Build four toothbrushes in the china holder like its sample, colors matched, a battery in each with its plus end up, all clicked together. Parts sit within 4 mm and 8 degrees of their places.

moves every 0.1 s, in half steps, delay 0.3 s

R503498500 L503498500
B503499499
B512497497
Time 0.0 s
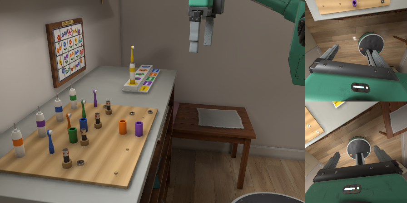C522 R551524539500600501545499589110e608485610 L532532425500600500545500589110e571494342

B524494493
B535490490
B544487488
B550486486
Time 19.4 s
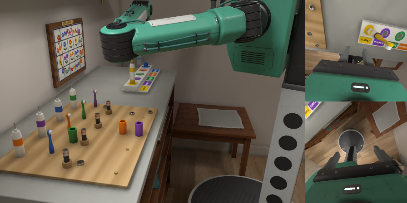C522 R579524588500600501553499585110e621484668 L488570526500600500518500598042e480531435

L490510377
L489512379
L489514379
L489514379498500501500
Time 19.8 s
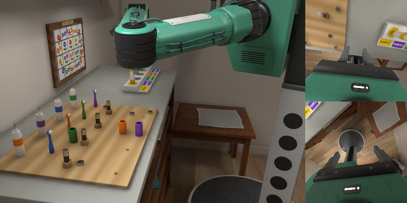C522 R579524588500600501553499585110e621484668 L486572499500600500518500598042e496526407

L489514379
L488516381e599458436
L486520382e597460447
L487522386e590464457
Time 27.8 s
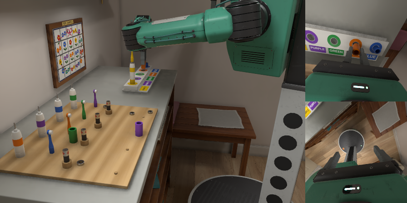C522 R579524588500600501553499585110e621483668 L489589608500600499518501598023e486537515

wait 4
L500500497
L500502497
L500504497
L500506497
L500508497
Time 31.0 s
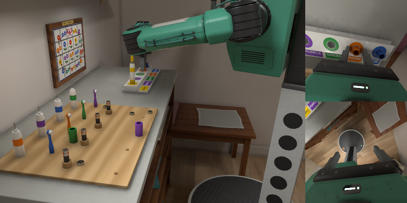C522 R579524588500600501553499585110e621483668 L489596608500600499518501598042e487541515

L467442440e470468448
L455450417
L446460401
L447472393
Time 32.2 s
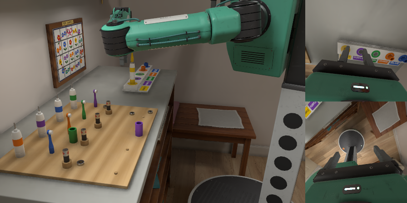C522 R579524588500600501553499585110e621484668 L465578555500600499518501598042e475532460

L490500377e534488389
L491500378e541482389
L493502377
L493502377
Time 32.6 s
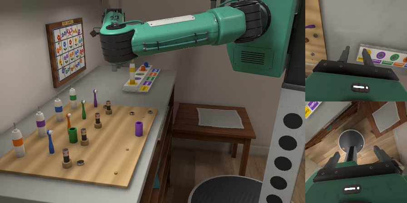C522 R579524588500600501553499585110e621484668 L461578528500600499518501598042e481531435

L493502377500500500500
L491502378
L491502378
L489502379
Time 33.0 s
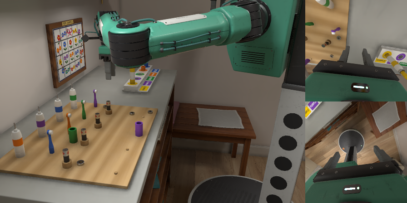C522 R579524588500600501553499585110e621484668 L459578501500600499518501598042e493527411

L488502381
L483502381
L479502379
L475502380
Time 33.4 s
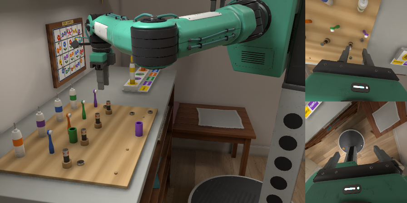C522 R579524588500600501553499585110e621484668 L456579474500600500519500598042e508521394

L473504384
L472508387
L473512398e527492483
L475514414e517500490
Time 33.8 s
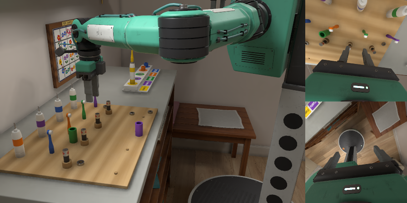C522 R579524588500600501553499585110e621484668 L451580447500600500519500598042e521516385

L480518438500498503500
L488524459
L495524479
L501520494
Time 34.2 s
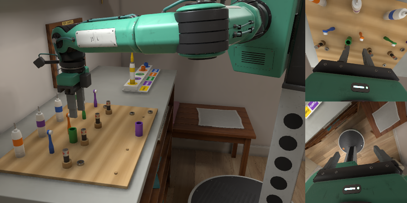C522 R579524588500600501553499585110e622484668 L445584426500600500518500598042e526514382

L503510500
hold
hold
hold
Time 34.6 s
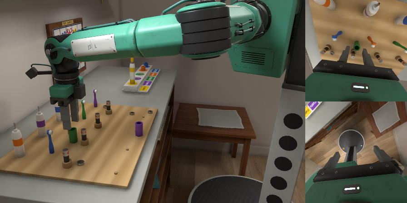C522 R579524588500600501553499585110e622484668 L443589422500600499518501598042e526514382

hold
L502496503
L504496505
hold
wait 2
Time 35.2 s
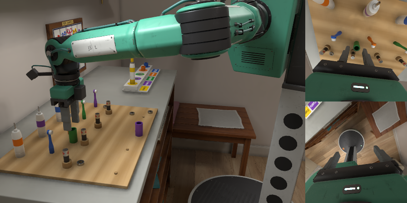C522 R579524588500600501553499585110e621484668 L444589423500600499518501598042e526514382

L503504500
L503514500
L503522500
L503526500
L504522502
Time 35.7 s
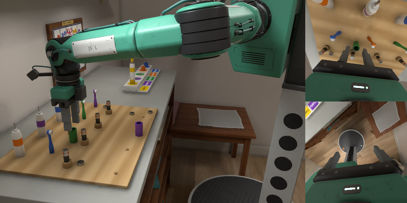C522 R579524588500600501553499585110e621484668 L444591423500600499518501598042e525514383

L504514502
L503506500
hold
hold
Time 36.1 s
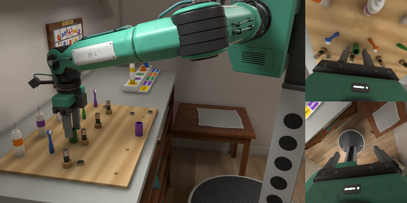C522 R579524588500600501553499585110e621484668 L444596423500600499518501598042e524515383

L501496502500500500475
hold
hold
hold
hold
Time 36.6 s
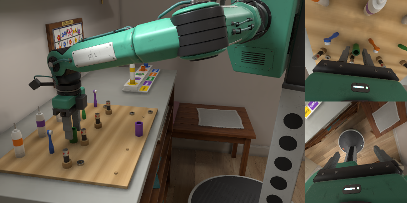C522 R579524588500600501553499585110e622484668 L444596423500600499518501598032e524515383

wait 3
Re500502503 Le500512500
hold
hold
Re500502503 Le500512500
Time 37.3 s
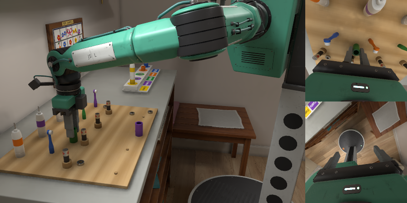C522 R579524588500600501553499585110e622484668 L444596423500600499518501598023e524516383

hold
hold
hold
hold
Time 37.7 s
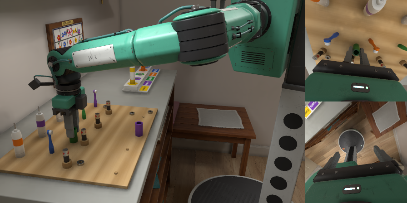C522 R579524588500600501553499585110e621484668 L444596423500600499518501598023e525518383

L503484500
L505470504
L511456519
L518446539
L530442562
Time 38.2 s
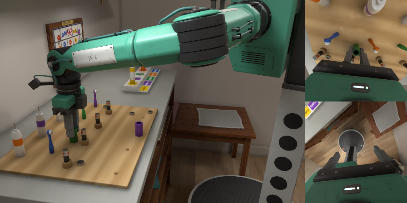C522 R579524588500600501553499585110e621484668 L444594423500600499518501598023e525518382

L539442585
L544446599
L548454604
L550460607
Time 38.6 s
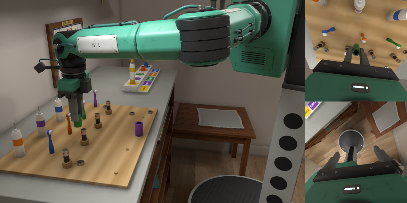C522 R579524588500600501553499585110e621484668 L448583434499600499518501598023e525517383

L550464607
L551466609
L552470610
Re500500500 L551472611e434492552
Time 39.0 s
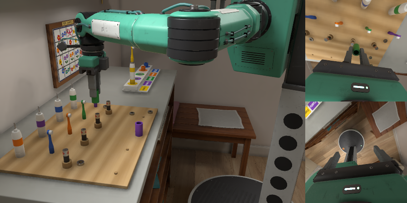C522 R579524588501600501553499585110e621484668 L458574457499600499518501598023e518518387

L551474611500502500500
L551474611
L551482611
L549484613
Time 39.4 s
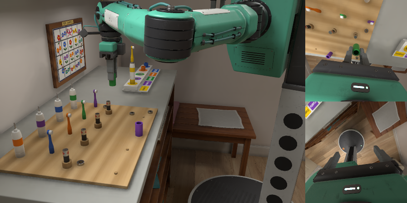C522 R579524588501600501553499585110e621484668 L469567481499600499518501598023e504517398

L548486614e431482599
L544490616e434484610
L539492615e441488617
L535500617
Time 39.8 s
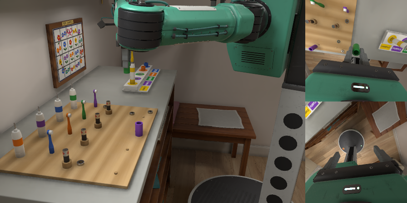C522 R579524588500600501553499585110e621484668 L479564506499600499518501598023e489514417

L531504618
L525510620
L518518618
L508526617
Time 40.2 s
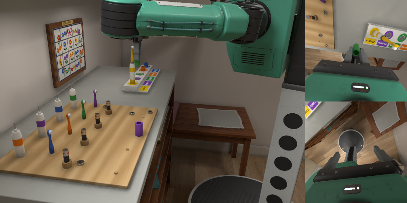C522 R579524588500600501553499585110e621484668 L487563532499600499518501598023e477513444

L501532618e492510619
L494540615502500499500
L490546609
L486552594
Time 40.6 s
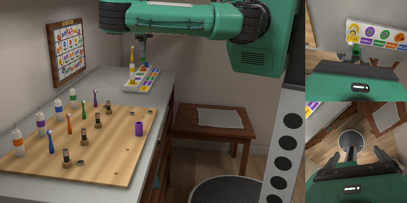C522 R579524588500600501553499585110e621484668 L490568558499600498518502598023e473515471

L483552579
L484550556501500502500
L487546537
L492536516
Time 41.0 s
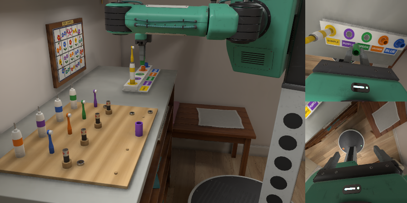C522 R579524588500600501553499585110e621484668 L488579581500600498518502598023e475520491

L495524504e503510508
L499512498e501502502
hold
hold
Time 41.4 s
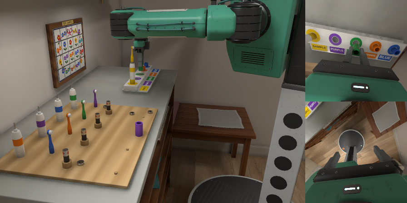C522 R579524588500600501553499585110e621484668 L486588588499600499518502598023e477525497

hold
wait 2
L501498494
L500500493
hold
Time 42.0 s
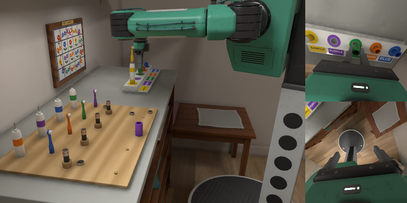C522 R579524588500600501553499585110e621483668 L485589589499600499518501598023e477524497

hold
L502498499
hold
hold
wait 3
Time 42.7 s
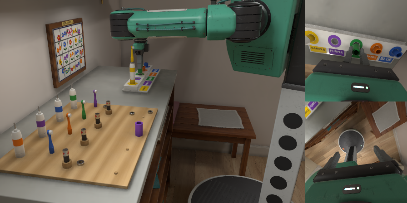C522 R579524588500600501553499585110e621483668 L485589588499600499518501598023e477525496

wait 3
L500502497
L499506498
L499508498
L502508499
L502508499
L500508497
L500508497
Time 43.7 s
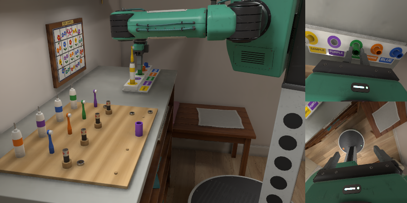C522 R579524588500600501553499585110e621483668 L485591588499600499518501598023e477526496

L500508497
L502508499
L502508499
L502508499
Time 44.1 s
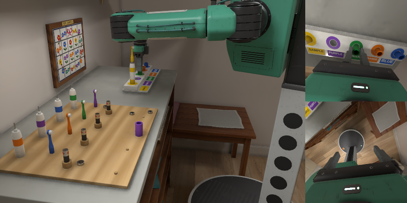C522 R579524588500600501553499585110e621483668 L485593588499600499518501598023e477527496

L500508497
L500508497
L500506497
hold
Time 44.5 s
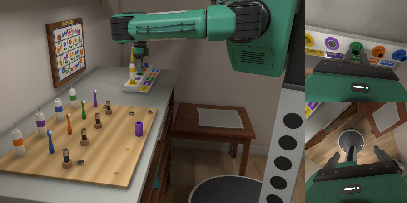C522 R579524588500600501553499585110e621483668 L485595588499600499518501598023e477528497

hold
L502498499500500500519
hold
hold
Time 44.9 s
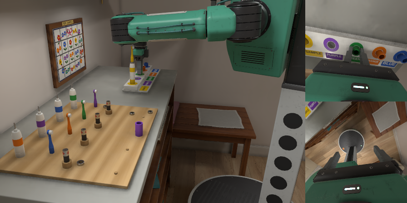C522 R579524588500600501553499585110e621483668 L485596588499600499518501598023e477529497

hold
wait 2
L502486496
L503472493
L504454485
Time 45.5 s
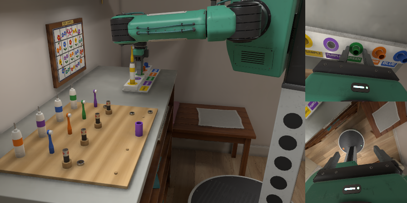C522 R579524588500600501553499585110e621483668 L485596588499600499518501598042e477529497

L507438473e492466479
L511426450e488460457
L515420428e486460436
L516428409e487466418
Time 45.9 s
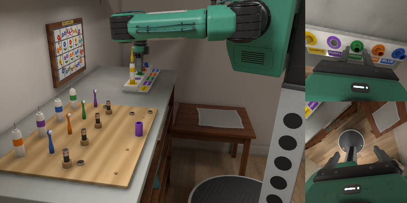C522 R579524588500600501553499585110e621484668 L486589586499600499518501598042e476524493

L519438397e492472410
L516448389e496476399
L516460385e502484390
L515472381e509490390
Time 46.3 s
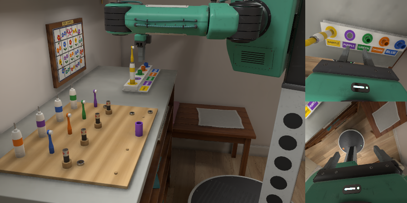C522 R579524588500600501553499585110e621483668 L489573570499600499518501598042e473516476

L513482377
L510492377
L507502377
L504508376
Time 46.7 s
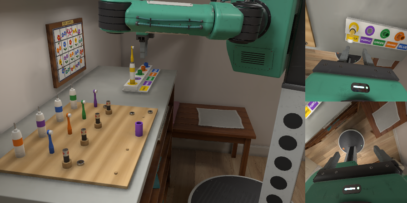C522 R579523588500600501553499585110e621483668 L492565545499600500518501598042e475513451

L503514377
L501518378
L501520378
L501522381
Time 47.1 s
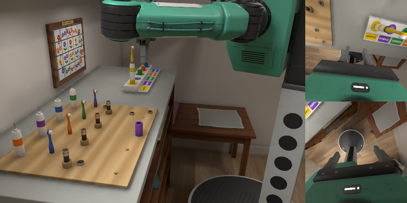C522 R579524588500600501553499585110e621483668 L493566518500600500518500598042e485515423

L501522381
L499522382
L499522382
L499520382e620502421
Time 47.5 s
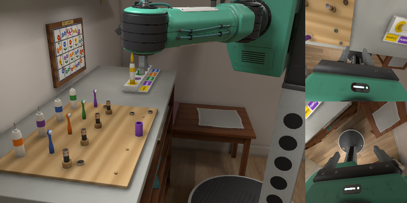C522 R579524588500600501553499585110e621483668 L492571492500600500518500598042e506518397

Re498506501 L500520384e624506435
L500520384e620504448
L500520387e613496458
L501524398498500501500e595496471
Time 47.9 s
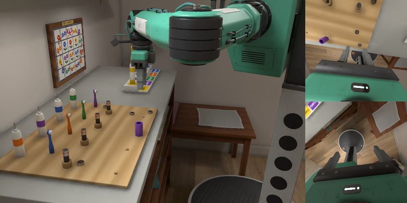C522 R579524588500600501553499585110e621484668 L492576465500600500518500598042e533518379

L501524416e575498481
L502528437
L501530457
L502526479
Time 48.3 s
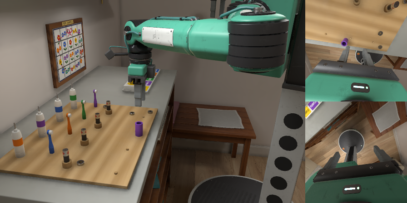C522 R579524588500600501553499585110e621484668 L492582442500600500518500598042e555518372

L503520493
L500510500
hold
hold
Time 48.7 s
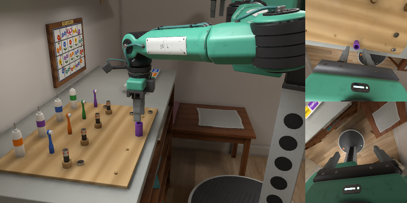C522 R579524588500600501553499585110e621484668 L492588433500600499518501598042e558517371

hold
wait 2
L505498504
hold
hold
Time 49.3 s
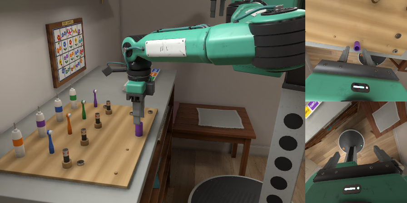C522 R579524588500600501553499585110e621484668 L491589433500600499518501598042e558517371

hold
L503504500
L503514500
L502522503
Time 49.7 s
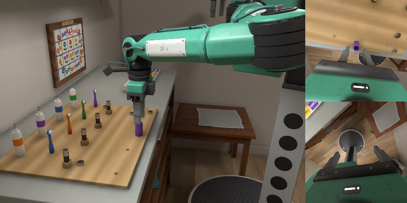C522 R579524588500600501553499585110e621484668 L492589434500600499518501598042e558517371

L502526503
L504522502
L503514500
L503506500
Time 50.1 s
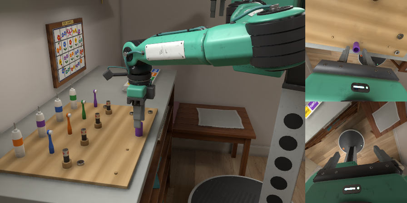C522 R579524588500600501553499585110e621484668 L492594434500600499518501598042e556516372

hold
hold
L503498500500500500475
hold
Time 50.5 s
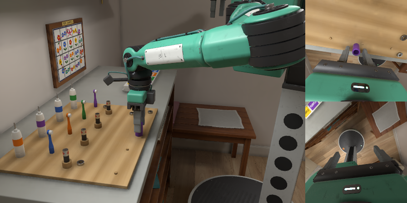C522 R579524588500600501553499585110e621484668 L492596434500600499518501598042e556516372

hold
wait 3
L502488503e502508499
L501478509
L503472528
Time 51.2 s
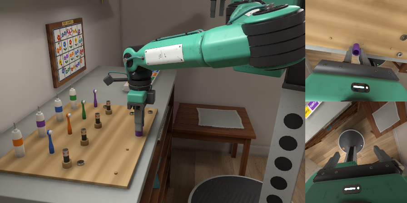C522 R579524588500600501553499585110e621484668 L492596434500600499518501598023e556516372

L505468548
L504462574
L505460595
L504460608
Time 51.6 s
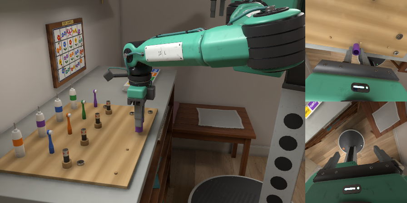C522 R579524588500600501553499585110e621484668 L492592438500600499518501598023e553517372

L506460614
L507462619
L505464620
L503468621
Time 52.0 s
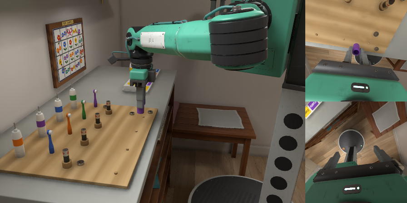C522 R579524588500600501553499585110e621484668 L492583460500600499518501598023e531518379

L503470621
Re499502498 L503470621e388488608
L503472621e399482617
L502474622e411482626
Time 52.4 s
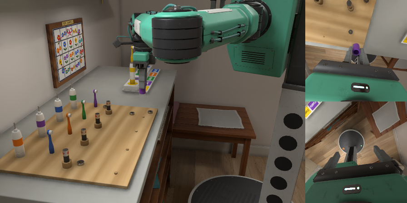C522 R579524588500600501553499585110e621484668 L493576486500600499518501598023e504518398

L502478622e424486627
L501482620e438488629
L499484622e448488626
L497486623
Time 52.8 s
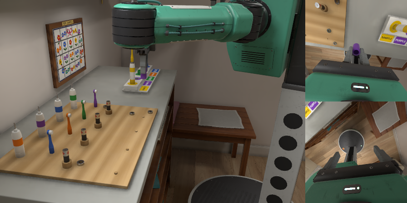C522 R579524588500600501553499585110e621484668 L493571513500600498518502598023e484514425

L496490624
L492498619
L486504614
L480516596
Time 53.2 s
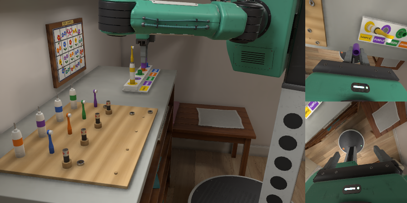C522 R579524588500600501553499585110e621484668 L492568540500600498518502598023e475512453

L474530573e500510572
L468548545
L469562522
L476566505
